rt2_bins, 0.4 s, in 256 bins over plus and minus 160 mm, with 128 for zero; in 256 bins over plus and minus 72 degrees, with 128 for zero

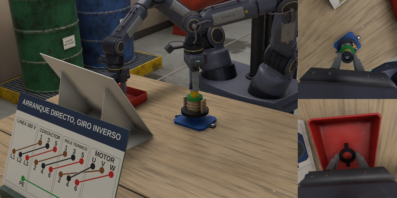R 569 -212 19, 0 0 -100, -97 -23 0, 53. L 467 137 149, 0 0 -100, -49 -87 0, 35. Base. Camera 1456 1233 759, -53 -74 -41, -79 60 -6

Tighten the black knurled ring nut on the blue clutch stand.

0 127 128 126 128 128 128 103 128 128 128 128 128 128 117 128 128 128
